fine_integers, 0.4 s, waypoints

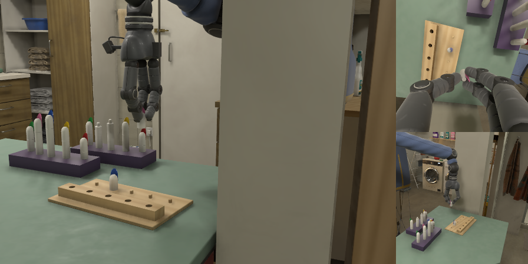R 829 -30 180, 1 1 -100, -98 -22 -1, 4, tips 0 -13 176, 15 15 177, -15 12 177. Camera 1543 560 341, -83 -51 -22, -53 85 2
82923,-2990,18021,-24381,19563,-46,364,0,-1292,17566,1517,1471,17710,-1517,1174,17714

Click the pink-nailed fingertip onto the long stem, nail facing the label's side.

76624,-16773,18619,-21121,23016,86,0,0,201,16868,1517,280,17263,-1517,66,17275
